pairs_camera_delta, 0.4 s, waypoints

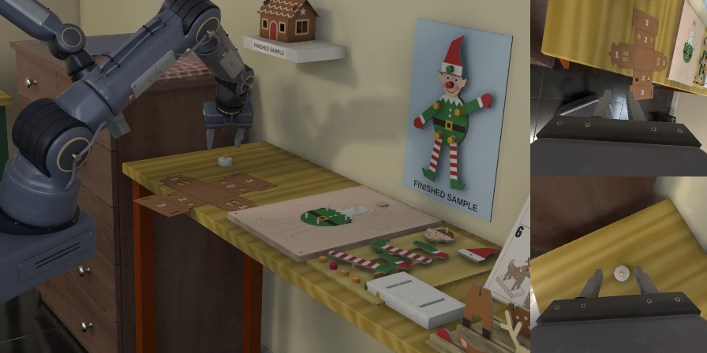R -100 -82 2040, -14 64 76, 97 -5 22, 58. L -321 -102 1875, 50 86 13, 58 -22 -79, 28. Base. Camera 629, 3 -95 -32

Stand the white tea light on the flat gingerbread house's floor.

R: position x=+3 y=+35 z=+13 rotation rx=-0.1 ry=-0.3 rz=-0.6 | L: position x=+0 y=+0 z=+0 | base forward=+0 left=+0 turn_left=+0.0
